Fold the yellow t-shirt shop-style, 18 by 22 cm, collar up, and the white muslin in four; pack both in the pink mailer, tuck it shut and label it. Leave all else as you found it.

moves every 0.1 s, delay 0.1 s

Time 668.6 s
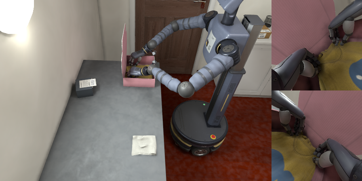C545 R495761579471594482411466469005t515537624i521557626m504558625r487558622l472560609e582715658 L493761546472594521586534461006t515464624i521442625m504442625r488442622l473440610e572710460

R500490500 L500489500e497490497
R500486500 L501485500
R501484500 L502485500
R502485500e498490504 L502486500
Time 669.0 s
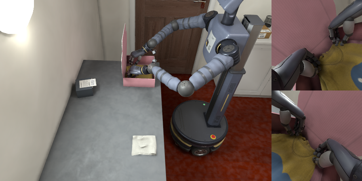C545 R495758579471594482411466469006t515537624i521557626m504558625r487558622l472560609e581713659 L493757546472594521586534461006t515464624i521442625m504442625r488442622l473440610e571707459

R503487500 L502487500
R503489500500501499500 L503488500500500499500
R503489500500501498500 L503489499500500498500
R504489500499501497500 L504490499500499497500
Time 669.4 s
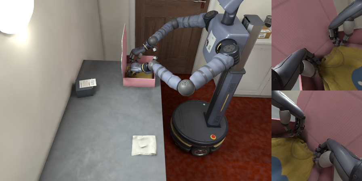C545 R496752579471594482411467469006t515537624i521557626m504558625r487558622l472560609e580710660 L494752546472594521586534462006t515464624i521442625m504442625r488442622l473440610e571704458

R505489500499501497500 L505490499500499497500
R506490500499501496500 L505489499501499496500
R505490500499501496500 L505489499501498496500
R505490500499502496500 L506490500501498495500
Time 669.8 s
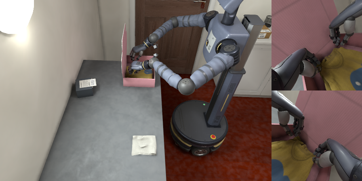C545 R498747579475595481409471471006t515537624i521557626m504558625r487558622l472560609e580707661 L496747545477595521588530463006t515464624i521442625m504442625r488442622l473440610e570701456

R507490500499502495500 L507491500501498495500
R507491500498502495500 L507491499501498495500
R507491501498502495500 L507491499501498495500
R507492500498503495500 L506492499501498495500
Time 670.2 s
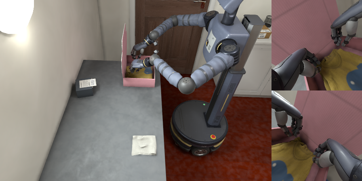C545 R501743580481596480406476474006t515537624i521557626m504558625r487558622l472560609e579704662 L499743545483596522591524466006t515464624i521442625m504442625r488442622l473440610e570698456

R507492500498503495500 L506493499501498494500
R507493500498502495500 L507492498501497494500
R506493501498502495500 L507492498501497495500
R504495501499502496500 L505496499501498497500
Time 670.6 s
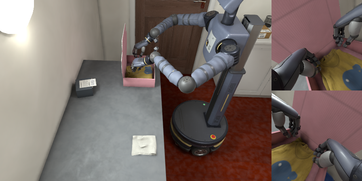C545 R504740580488597478404483479006t515537624i521557626m504558625r487558622l472560609e579703663 L502740545490597523594517470006t515464624i521442625m504442625r488442622l473440610e570696455

R502498500
L500500500500500499500
hold
hold
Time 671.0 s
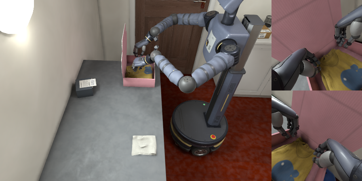C545 R505738580491597477403486481006t515537624i521557626m504558625r487558622l472560609e579702663 L504739544493597524595514472006t515464624i521442625m504442625r488442622l473440610e570695454

R500500497501496500500t500498500i500502500m500502500r500502500l500502500 L501498494500500501500e503497494
R500499493502491500500t500496500i500504500m500504500r500504500l500504500e495493498 L502496487e506494489
R500498490503489499500 L502495483500499501500
R500499490503489499500t500496500i500504500m500503500r500503500l500504500 L502495481500498502500
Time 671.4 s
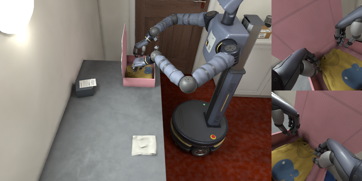C545 R506739578492597478404487474009t515535624i521559625m504559625r487560622l473562609e578701663 L504738542492597524595515472006t515464624i521442625m504442625r488442622l473440610e571694452

R501499490503488499500t500497500m500503500r500503500 L503495481
R501499490503488499500t500496500i500504500m500504500r500503500l500503500 L503495482500499501500
R501499489503488500500r500503500l500503500 L503495481500499501500
R501500488503487500500t500496500i500504500m500503500r500504500l500504500 L503495480499499501500
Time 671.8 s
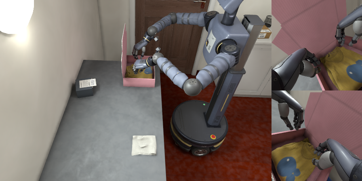C545 R506738574498598482410490457018t515531624i521563625m504564625r487564622l473566609e575698660 L505735534489597524595517474006t515464624i521442625m504442625r488442622l473440610e575693446

R501500488503487499500m500502500 L504495479499498502500
R501499488503487499500t500496500i500503500m500503500r500503500l500503500 L504494479
R501499488504486499500r500502500 L504495479500499501500
R501499488504486500500t500497500i500503500m500503500r500503500l500503500 L504495479500498502500
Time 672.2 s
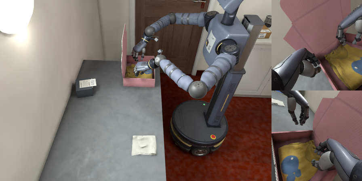C545 R507738569502599486421493440025t515527624i521567625m504567625r487568622l473570609e572697656 L507733524487597522595519476006t515464624i521442625m504442625r488442622l473440610e581691440

R502500488503486500500r500502500 L505496478e515493486
R502500488503486500500t500498500i500503500m500503500r500502500l500502500 L505495478499498501500e515491486
R502499488504486500500 L505494479499498501500
R502499487504486499500t500497500i500502500m500502500r500502500l500502500 L505495479499498501500t500501500i500499500m500499500r500499500l500499500
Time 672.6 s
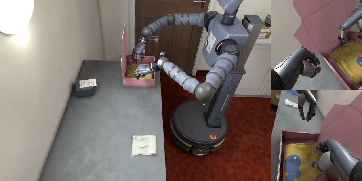C545 R507738564504600493435497424031t515524624i521570626m504570625r487571622l473573609e568696650 L509731515484596522595521479006t515464624i521442625m504442625r488442622l473440610e588689434

R502500487504486499500 L505496479500498502500
R502500488504487500500i500502500m500502500r500502500l500502500 L506496479500498502500t500502500i500498500m500498500r500497500l500497500
R503500489504487501500i500501500m500501500e492494485 L507496480499498501500t500502500r500498500
R503500489504487500500t500499501i500501500m500501500r500501500l500502500 L507496481499498501500t500503500i500497500m500497500r500497500l500497500
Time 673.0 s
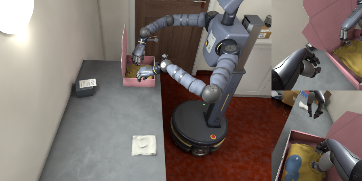C545 R508738559506600500453503412036t514521624i521572626m504572625r487573622l473575609e564695643 L511729505481596520595523481009t515465624i521441625m504441625r488441622l473439610e595687428

R503500489504487500500r500501500 L506496481500498501500m500498500
R502500489504488500500t501499500i500501500m500501500 L506497481500498501500t500503500i500497500m500497500r500497500l500498500
R502500489504488501500 L506497482499498501500
R503500489504488501500t500499500r500501500 L506496483499498501500t500503500i500497500m500497500r500497500l500497500
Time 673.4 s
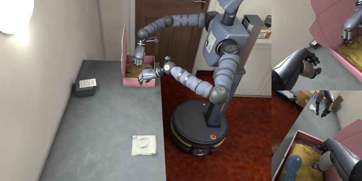C545 R509738554505600507471508405038t515520625i521573626m504573625r487574622l473576609e561693635 L514727497479596519596525484015t515468624i521438625m504438625r488438622l473436610e603685424

R503500491504489500500t500499500 L506496484499498501500i500498500
R502500492503491500500 L505497486500498501500m500499500r500499500
R502501495502495501500 L503499491
hold
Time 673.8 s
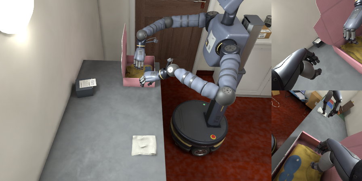C545 R510738550502599513487513402040t515519624i521574626m504574625r487575622l473576609e559692628 L516726490476596517596526487020t514471624i521436625m504436625r488435622l473433610e609684422

R500500501500500500500
hold
Ri500501500
Rt515506500i501510500m500505501r500501500
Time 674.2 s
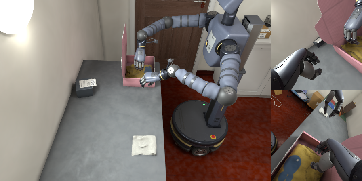C545 R511738550501599514489514402040t515519624i521574626m504574625r487575622l473576609e559692628 L516726489476596518596526487020t514471624i521436625m504436625r488435622l473433610e610684421

Rt541527492i502533496m500526503r500512501l498504500
Rt551548477i504551486m500549497r498529500l494517496
Rt536562461i505554474m501563482r496557485l490534487
Rt504560456i503533480m501547479r496552480l490535483
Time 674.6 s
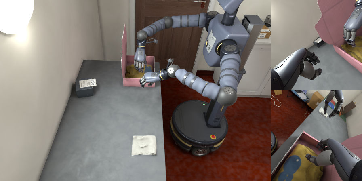C545 R511738550501599514488514402046t555542618i523606622m503601629r487588623l471582609e559692628 L516726489476596518596526487020t514471624i521436625m504436625r488435622l473433610e610684421

Rt488540470i502514488m501528481r498531483l494524484
Rt488518486i501505494m500507494r499511491l498509492
Rt492504499i501499501m500492506r500504496l499504495
Rt494493510i502493507m500448521r501476514l500493505
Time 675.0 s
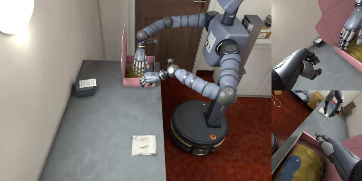C545 R511738550502599514488514402028t560602575i526639601m504649606r483639604l462617591e559692628 L516726489476596518596526487020t514471624i521436625m504436625r488435622l473433610e610684421

Rt489486516i502478517m501404496r505422511l506456515
Rt481480516i502475517m501407455r507400472l515423493
Rt481484510i501481511m499446442r505430443l516432460
Rt485493503i500489506r502476446l515467451
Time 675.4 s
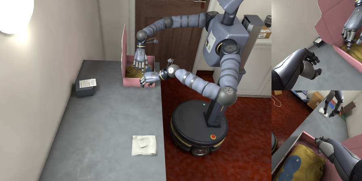C545 R511738550502599514488514402000t547589590i529621616m505552606r488562613l463570604e559692628 L516726489476596518596526487020t514471624i521436625m504436625r488435622l473433610e610684421

Rt494496501l506496473
Rt499497502m500500494l499500491
R500501500i500499500m500501495
R500505500t500498501l500500498
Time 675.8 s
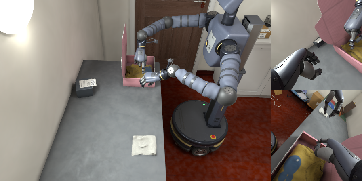C545 R511738550501599514488514402000t533580594i529610622m505539567r490538559l478537557e559692628 L516726489476596518596526487020t514471624i521436625m504436625r488435622l473433610e610684421

R501510500499500500500t500499499
R501514500t499499499
R500515500499500500500
R500516500
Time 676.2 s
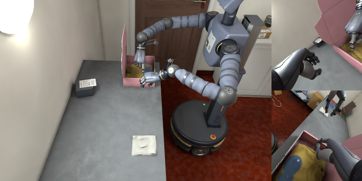C545 R511742550502599513488513402000t533578594i529610621m505540564r490538559l478537555e560694628 L516726489476596518596526487020t514471624i521436625m504436625r488435622l473433610e610684421

R501516500499500500500
R501516500
R501517500
R500517500e501505498
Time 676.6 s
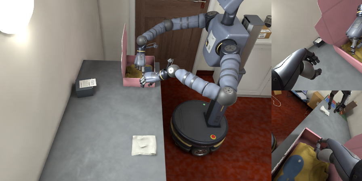C545 R511749549502599512488512401000t533578594i529610621m505540564r490538559l478537555e561698628 L516726489476596518596526487020t514471624i521436625m504436625r488435622l473433610e610684421

R500516500
R500515500
R501515500
R500514500
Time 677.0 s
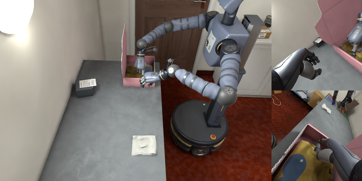C545 R511757549502599512489512401000t533578594i529610621m505540564r490538559l478537555e561701627 L516726489476596518596526487020t514471624i521436625m504436625r488435622l473433610e610684421

R500513500
R500509501
R501504503
R501502504
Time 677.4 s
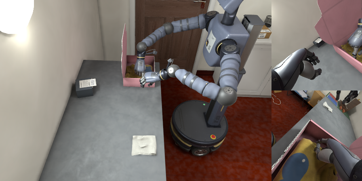C545 R511762549502599512489512401000t533578594i529610621m505540564r490538559l478537555e562704626 L516726489476596518596526487020t514471624i521436625m504436625r488435622l473433610e610684421

R500501504
R500501504
R500500505
R500500505
